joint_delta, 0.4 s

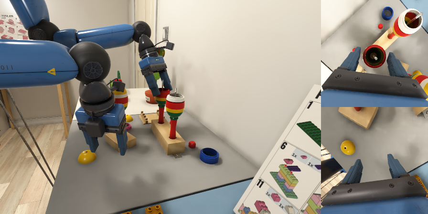R joints -9 -16 106 12 -82 123, 354 -123 83, 11 23 -97, 91 -42 0, 67. L joints -9 11 91 19 -81 136, 560 67 174, 28 -38 -88, -80 -60 0, 71. Torso joints 830. Base. Camera 347 -536 339, 31 89 -34, 95 -31 4

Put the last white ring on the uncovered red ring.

R386457528443489572500 L507485583498428518503
